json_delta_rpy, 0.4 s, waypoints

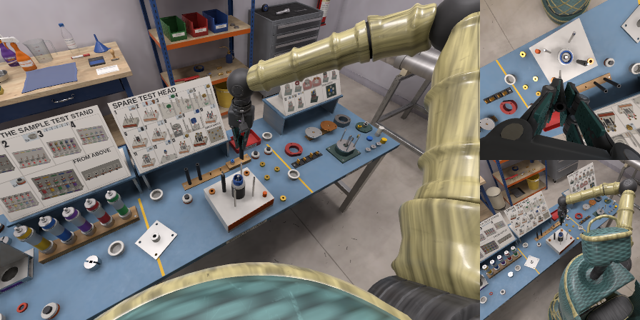R 706 -197 317, 0 -1 -100, 46 89 0, 12. Head -16 48. Camera 127 -22 884, 64 -19 -74, -28 -96 0

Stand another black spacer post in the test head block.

{"arm": {"position": {"x": -0.3, "y": -0.8, "z": -6.9}, "rotation": {"roll": 0.2, "pitch": 0.0, "yaw": 0.1}, "grip": 0.05}}
